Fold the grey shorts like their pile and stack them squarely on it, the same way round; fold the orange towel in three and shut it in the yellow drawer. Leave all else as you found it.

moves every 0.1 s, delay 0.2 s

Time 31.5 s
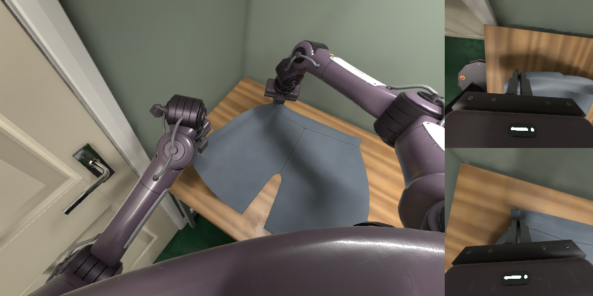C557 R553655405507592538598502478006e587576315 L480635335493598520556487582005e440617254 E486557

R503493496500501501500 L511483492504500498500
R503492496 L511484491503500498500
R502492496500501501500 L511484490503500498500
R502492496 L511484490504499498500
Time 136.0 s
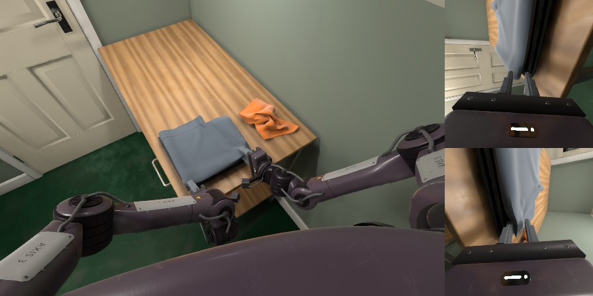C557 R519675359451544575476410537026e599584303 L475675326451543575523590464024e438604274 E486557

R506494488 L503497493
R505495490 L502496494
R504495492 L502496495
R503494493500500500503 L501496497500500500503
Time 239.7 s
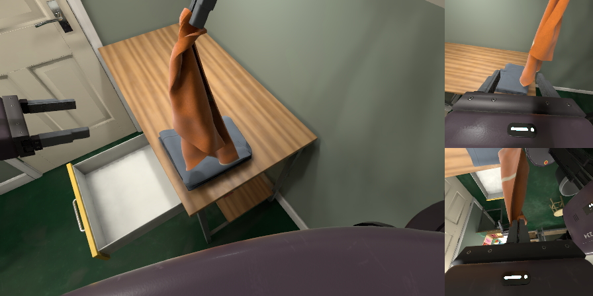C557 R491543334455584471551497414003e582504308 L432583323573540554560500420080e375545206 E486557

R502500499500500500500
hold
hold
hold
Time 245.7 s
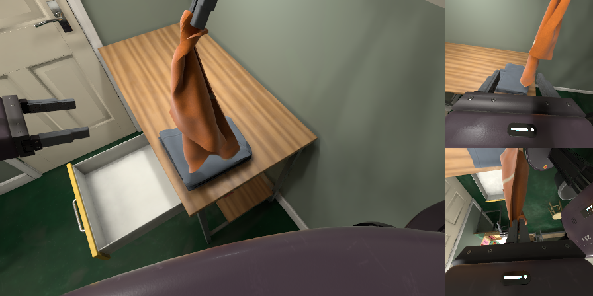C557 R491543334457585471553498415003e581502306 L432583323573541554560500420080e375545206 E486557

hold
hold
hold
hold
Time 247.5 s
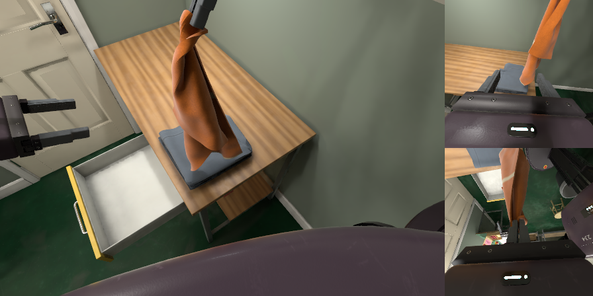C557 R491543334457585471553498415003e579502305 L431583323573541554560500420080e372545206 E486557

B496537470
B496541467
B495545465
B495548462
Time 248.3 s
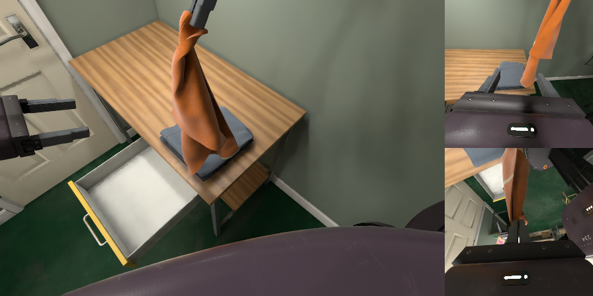C557 R491543334457585471553498415003e579502304 L431583323573541555560500420080e371545207 E486557

B494559453
B494561452
B494561451
B495561450
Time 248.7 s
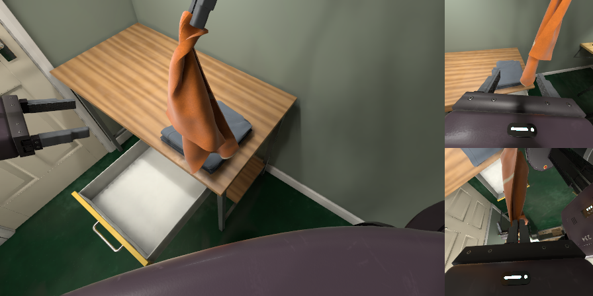C557 R491543334457585471553498415003e580502307 L431583323573541554560500420080e374545206 E486557

B495561451
B494561451
B494560452
B494559453
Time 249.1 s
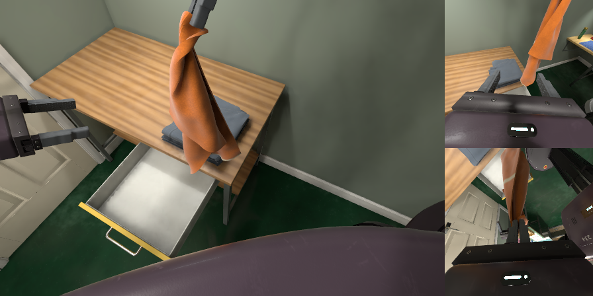C557 R491543334457585471553498415003e580502307 L431583323573540555560500420080e374545207 E486557

B494558454
B494556455
B495553457
B495551459
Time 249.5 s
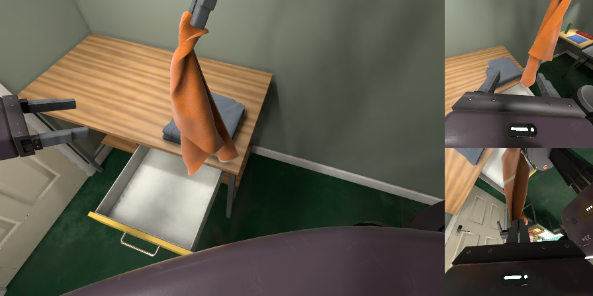C557 R491543334457585471553498415003e580502307 L432583323573540554560500420080e375545206 E486557

B495548461
B495545464
B496542467
B496538470
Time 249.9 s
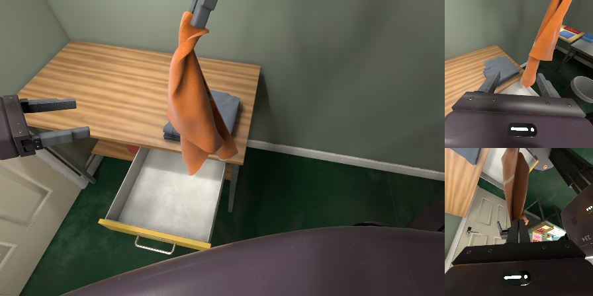C557 R491543334457585471553498415003e581502307 L432583323573540554560500420080e375545207 E486557

B496533473
B496529476
B497525479
B497521483
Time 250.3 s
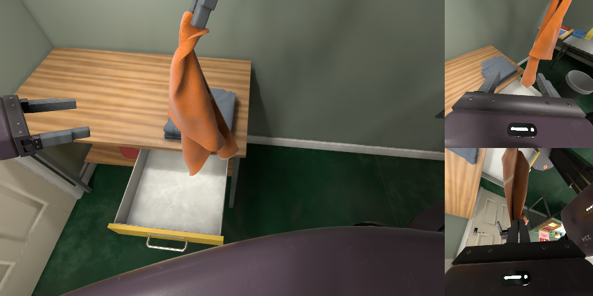C557 R491543334457585471553498415003e580502305 L432583323573540554560500420080e373545207 E486557

B498516487
B499512491
B499507495
hold
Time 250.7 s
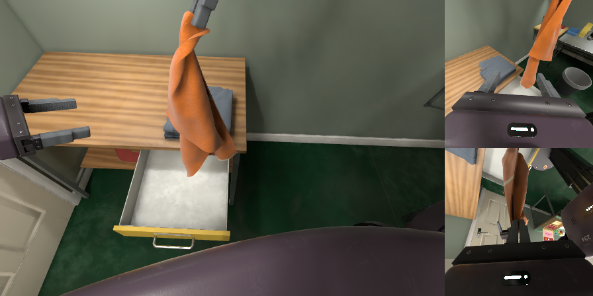C557 R491543334457585471553498415003e581502307 L432583323573540554560500420080e375545206 E486557

hold
hold
hold
hold
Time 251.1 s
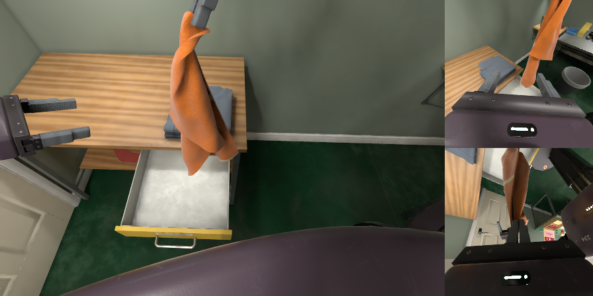C557 R491543334457585471553498415003e581502306 L432583323573540554560500420080e375545206 E486557

hold
hold
hold
hold
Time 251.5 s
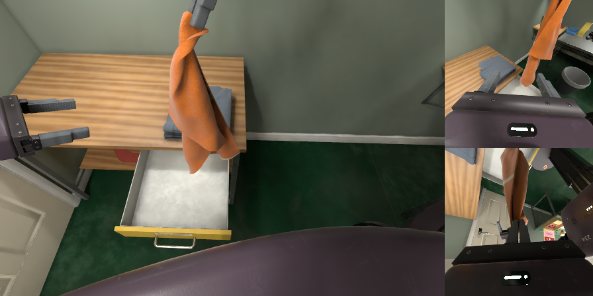C557 R491543334457585471553498415003e580502306 L431583323573541554560500420080e375545206 E486557

hold
hold
hold
hold
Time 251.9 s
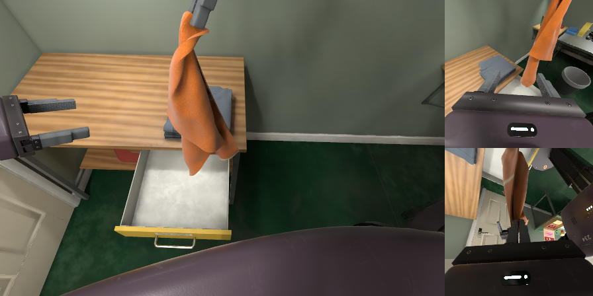C557 R491543334457585471553498415003e580502306 L432583323573541554560500420080e375545206 E486557

hold
hold
hold
hold
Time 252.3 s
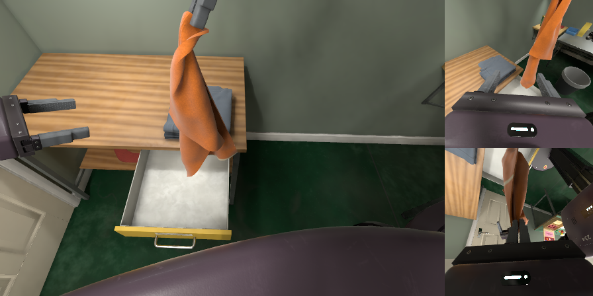C557 R491543334457585471553498415003e580502306 L432583323573540554560500420080e375545206 E486557

hold
hold
hold
hold
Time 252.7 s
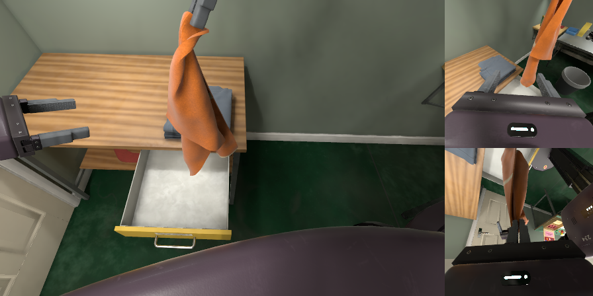C557 R491543334457585471553498415003e580502306 L432583323573541554560500420080e375545206 E486557

hold
hold
hold
hold
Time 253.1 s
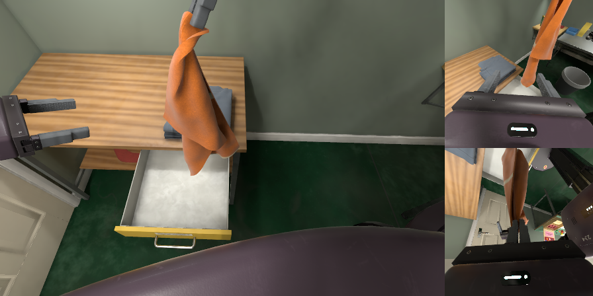C557 R491543334457585471553498415003e580502306 L432583323573541554560500420080e375545206 E486557

hold
hold
hold
hold
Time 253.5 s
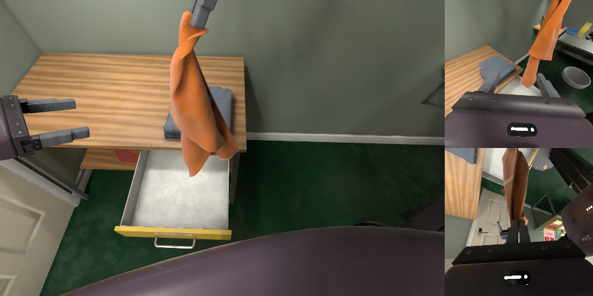C557 R491543334457585471553498415003e580502306 L432583323573541554560500420080e375545206 E486557

hold
hold
hold
hold
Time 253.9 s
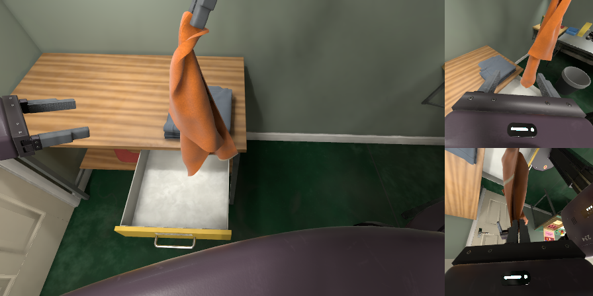C557 R491543334457585471553498415003e580502306 L432583323573541554560500420080e375545206 E486557

hold
hold
hold
hold
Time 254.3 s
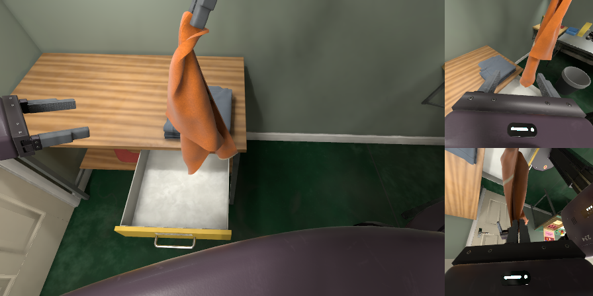C557 R491543334457585471553498415003e580502306 L432583323573541554560500420080e375545206 E486557

hold
hold
hold
hold
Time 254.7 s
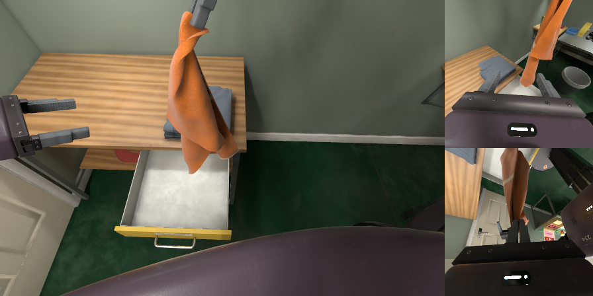C557 R491543334457585471553498415003e580502306 L432583323573541554560500420080e375545206 E486557

hold
hold
hold
hold
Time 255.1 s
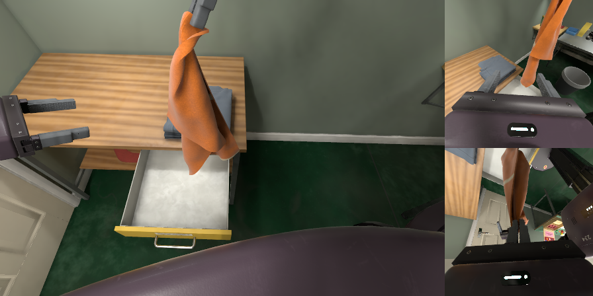C557 R491543334457585471553498415003e580502306 L432583323573541554560500420080e375545206 E486557

hold
hold
hold
hold
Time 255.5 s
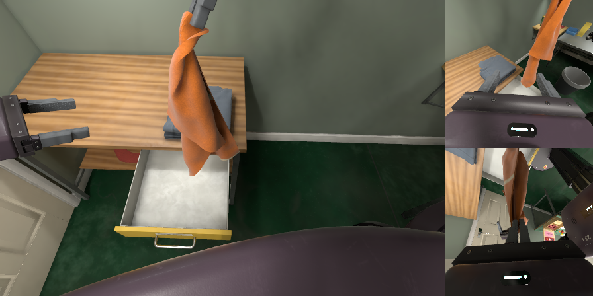C557 R491543334457585471553498415003e580502306 L432583323573541554560500420080e375545206 E486557

hold
hold
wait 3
R502499497500497500500 L503500497500502500500
R503499496500493500500e492491495 L506501495500504499497
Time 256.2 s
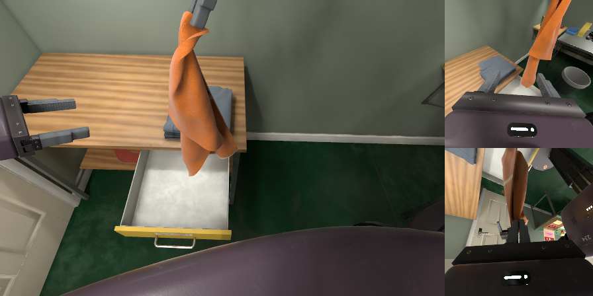C557 R491543334457585471553498415003e580502306 L432583323573541554560500420080e375545206 E486557

R503500495500491500500e490487492 L507502494501505499500
R503500494500490500500e489486490 L507502493501506499500
R504499494500488500500e486485489 L508502492500507499500
R505499493500487500500e485483488 L509503492500508499493
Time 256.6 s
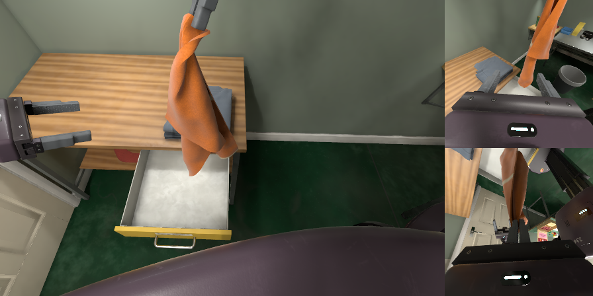C557 R491543333460585467560498420003e578499304 L433584322576539551556499417080e374546207 E486557

R505499493500486500500e483484488 L510503493501508499500
R505500493500486500500e480486489 L510503492501508499500
R505500493500485500500 L510503491501509499500
R506500493500485500500 L510503491500509499495
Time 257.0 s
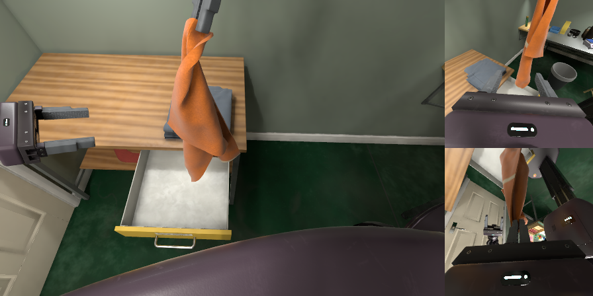C557 R493543330467586460575498433003e573492299 L436586319583538542546499411072e374551210 E486557

R506499493500485500500 L510504491500509499500
R506499493500485500500e485491488 L510504491501509499500
R506500493500485500500e489493489 L510503491501508499500
R506500493500485501500 L510503491500508499496
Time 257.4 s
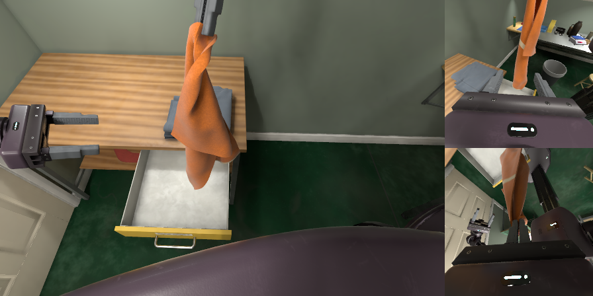C557 R495543328477585454588498452003e565486293 L440588316588536531533499406067e374557214 E486557

R506499493500486501500 L510502492500508499500
R505499494500487500500e490496495 L509503493501508499500
R504500495500488500500 L508503493501507499500
R504500495500490501500 L507502493500506499497
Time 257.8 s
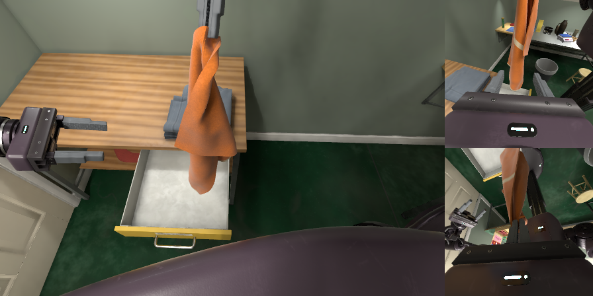C557 R497543325489585449597498476003e560483288 L444589312592534518519499402063e374561219 E486557

R503499496500493501500 L507502493500506499500
R502499497 L506501494500505500500
R502499498 L504500497500503500500
hold
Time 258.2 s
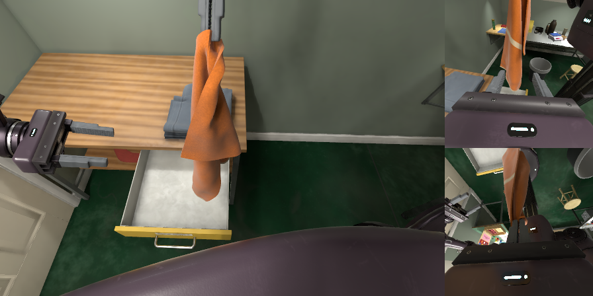C557 R497543324495585448599499489003e558481286 L447591310594532509510500400060e374564223 E486557

hold
L502500498
hold
hold
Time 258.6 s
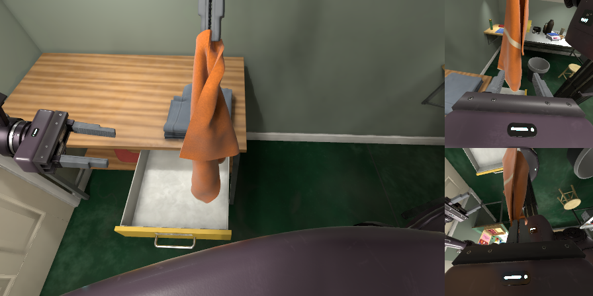C557 R497543323495585448599499488003e558481285 L447591310595532508508500400060e374565225 E486557

R502500499500499500500
hold
hold
hold
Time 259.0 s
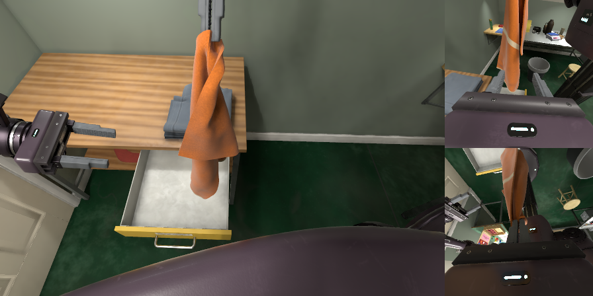C557 R497543323496585448599498489003e558481285 L447591309595532508508500400060e374565225 E486557

hold
hold
hold
hold
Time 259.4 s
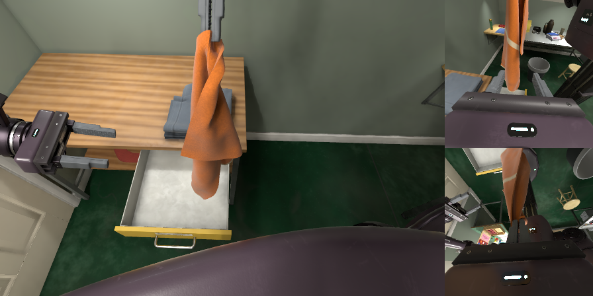C557 R497543323496585448599498489003e558481285 L447591309595532508508500400060e374565225 E486557

hold
hold
hold
hold
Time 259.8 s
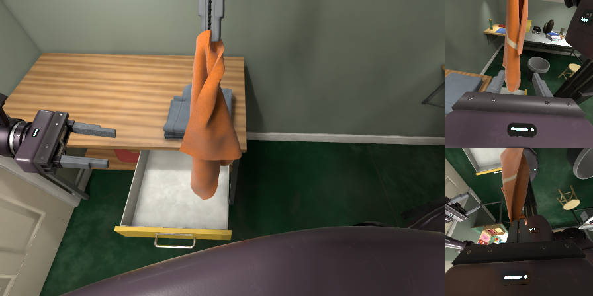C557 R497543323496585448599498489003e558481285 L447591309595532508508500400060e374565225 E486557

hold
hold
hold
hold
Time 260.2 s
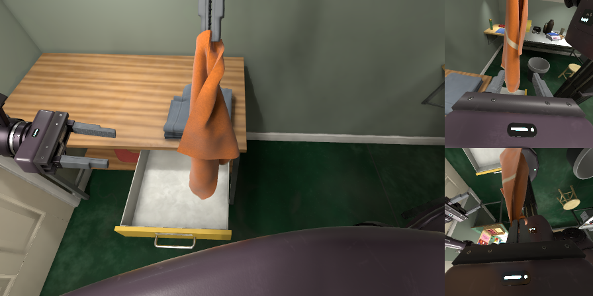C557 R497543323496585448599498489003e558481285 L447591309595532508508500400060e374565225 E486557

hold
hold
hold
hold
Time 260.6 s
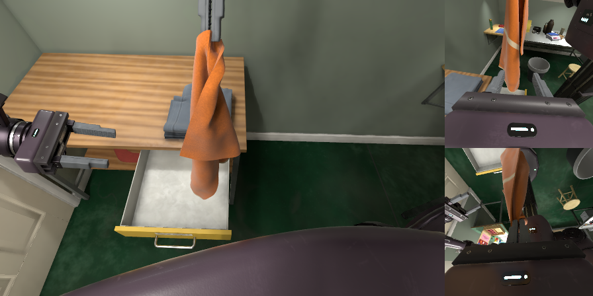C557 R497543323496585448599498489003e558481285 L447591309595532508508500400060e374565225 E486557

hold
hold
hold
hold
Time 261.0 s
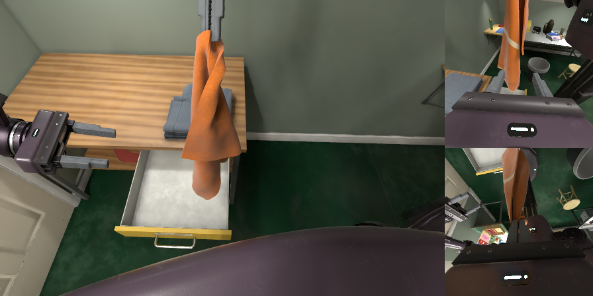C557 R497543323496585448599498489003e558481285 L447591309595532508508500400060e374565225 E486557

hold
hold
hold
hold
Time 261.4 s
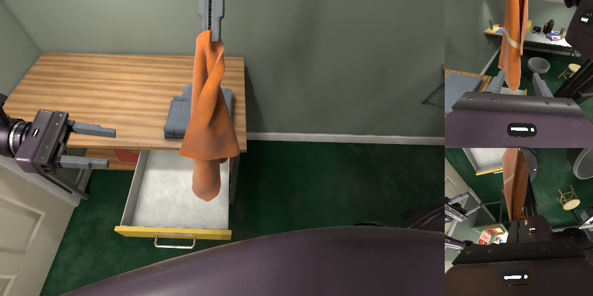C557 R497543323496585448599498489003e558481285 L447591309595532508508500400060e374565225 E486557

hold
hold
hold
hold
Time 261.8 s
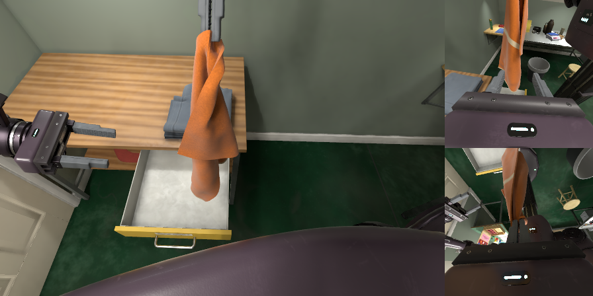C557 R497543323496585448599498489003e558481285 L447591309595532508508500400060e374565225 E486557

hold
hold
hold
hold
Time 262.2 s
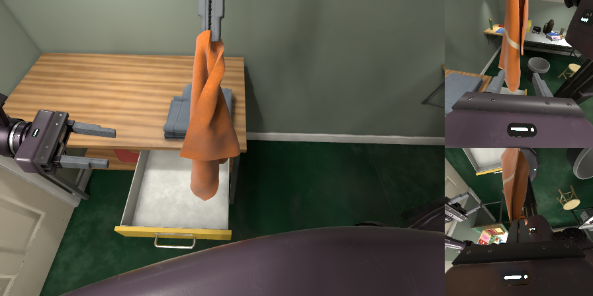C557 R497543323496585448599498489003e558481285 L447591309595532508508500400060e374565225 E486557

hold
hold
hold
hold
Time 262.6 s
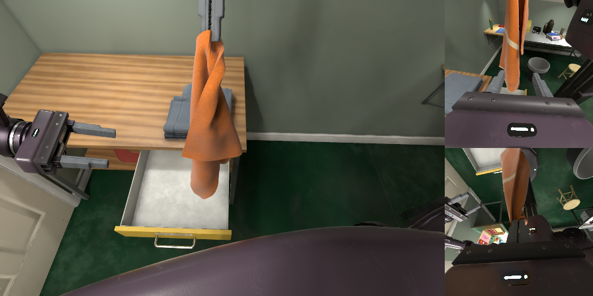C557 R497543323496585448599498489003e558481285 L447591309595532508508500400060e374565225 E486557

hold
hold
hold
hold
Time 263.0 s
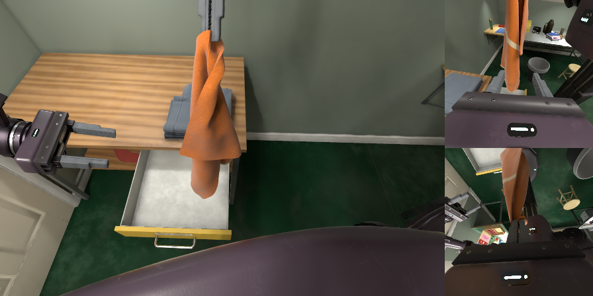C557 R497543323496585448599498489003e558481285 L447591309595532508508500400060e374565225 E486557

hold
hold
hold
hold
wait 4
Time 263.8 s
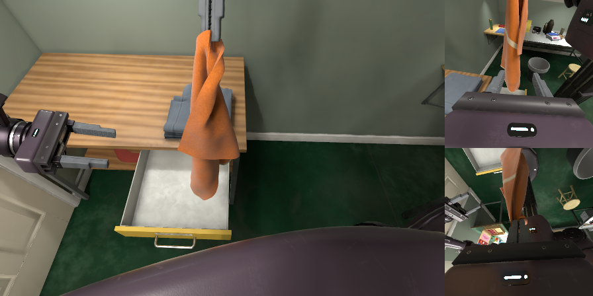C557 R497543323496585448599498489003e558481285 L447591309595532508508500400060e374565225 E486557

hold
hold
L512498500500501500497
L523497501500503500495
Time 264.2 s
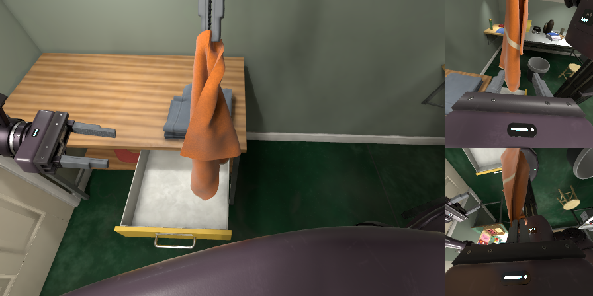C557 R497543323496585448599498489003e558481285 L447591309595532508508500400060e374565225 E486557

L527496501500504500500
L526497501500503500497
L525498500500503500500
R501499498 L524498499500503500500
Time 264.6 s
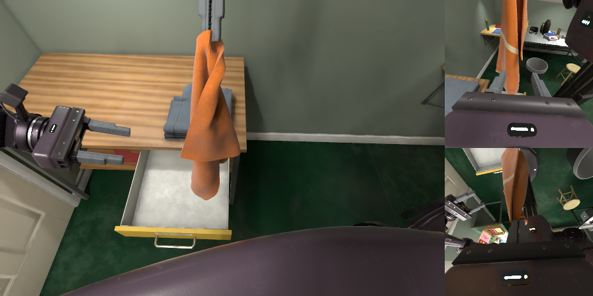C557 R498543323496585448599498489003e558481285 L455590310595531504504500400055e375568230 E486557

L522497499501504500500
L520498500501504501495
L519499500500503501500
L519499499500503500500
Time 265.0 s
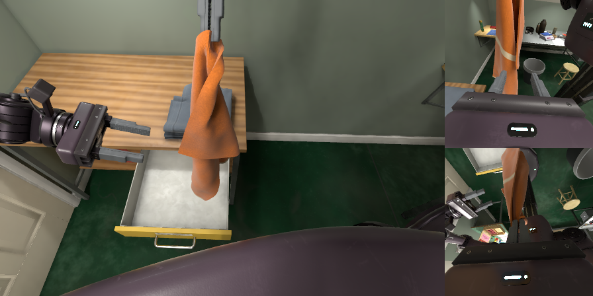C557 R497543323496585448599498489003e558481285 L465589311595531499499500400052e377572236 E486557

L517499498500503500500
L516499498500503500500
L514499499500502500500
L513500499500501500497
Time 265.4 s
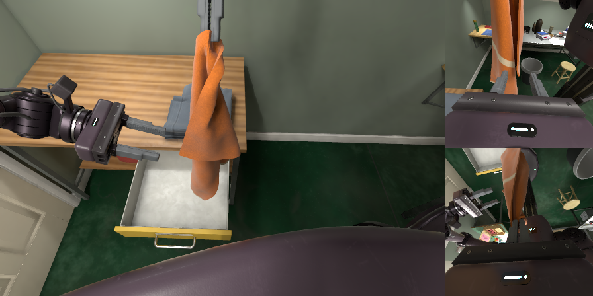C557 R497543323496585448599498489003e558481285 L472589311595532494494500400047e379575242 E486557

L513501499
L513501498
L512501498
L511502498
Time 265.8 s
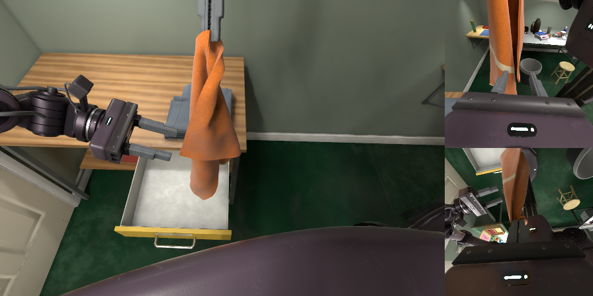C557 R497543323496585448599498489003e558481285 L478590311595532492492500400046e381577246 E486557

L510502498
L510503498
L509503498
L508503498
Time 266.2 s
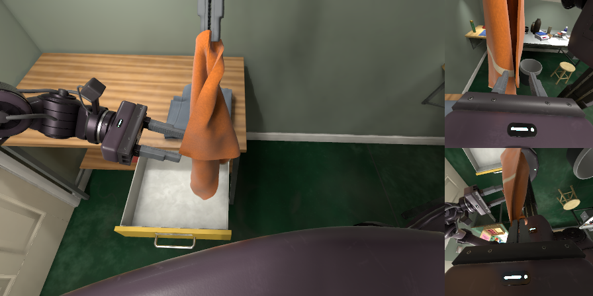C557 R497543323496585448599498489003e558481285 L482590311595532492492500400044e383579248 E486557

L507504497
L506504497
L503503498
hold
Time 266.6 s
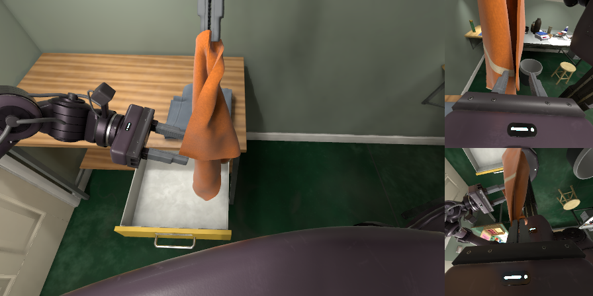C557 R497543323496585448599498489003e558481285 L486593310595532492492500400044e384580248 E486557

hold
L501499499
hold
hold
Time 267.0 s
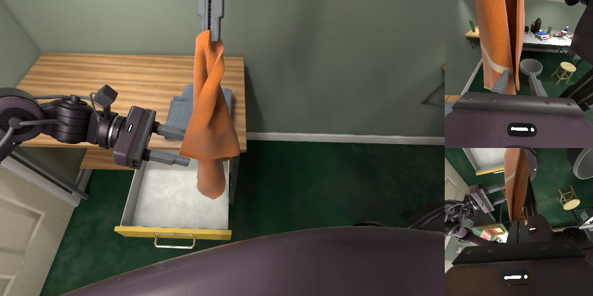C557 R497543323496585448599498489003e558481285 L486593310595532492492500400044e384581248 E486557

hold
hold
hold
hold
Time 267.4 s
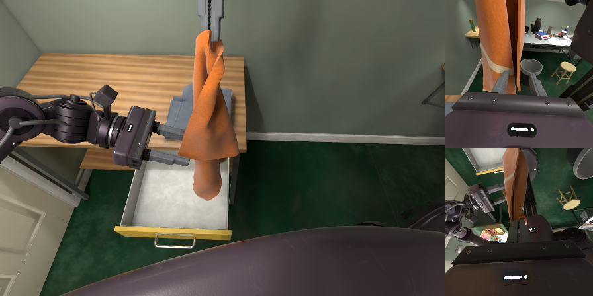C557 R497543323496585448599498489003e558481285 L486593310595532492492500400044e384581248 E486557

hold
hold
hold
hold
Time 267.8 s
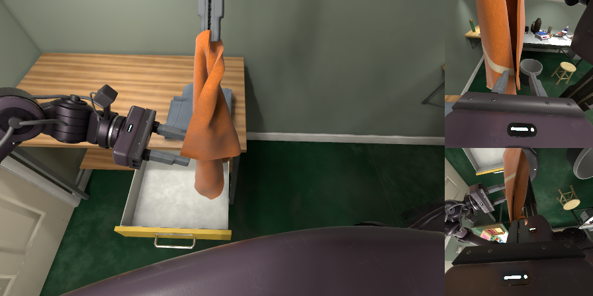C557 R497543323496585448599498489003e558481285 L486593310595532492492500400044e384581248 E486557

hold
hold
hold
hold
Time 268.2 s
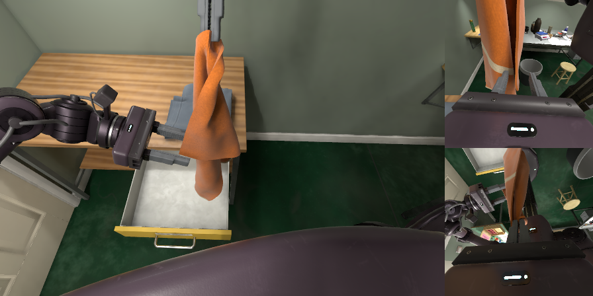C557 R497543323496585448599498489003e558481285 L486593310595532492492500400044e384581248 E486557

hold
hold
hold
hold
